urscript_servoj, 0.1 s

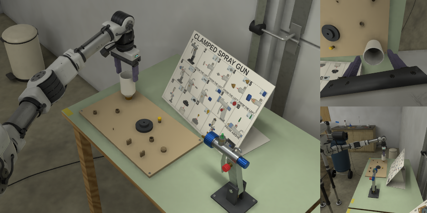R joints -26 88 66 38 -70 -102 -3, 935 102 118, 1 -1 -100, 11 99 -1, 77. Torso joints 627. Base. Camera -36 -702 1030, 63 42 -65, 55 -83 -1
servoj([-0.4511, 1.5311, 1.1502, 0.6617, -1.2130, -1.7821, -0.0513])
rq_move(77)
set_torso([0.627])
set_base([0.000, 0.000, 0.0000])

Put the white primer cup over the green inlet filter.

servoj([-0.4696, 1.4957, 1.1972, 0.6908, -1.2364, -1.7358, -0.0661])
set_torso([0.631])
set_base([0.000, 0.000, -0.0001])
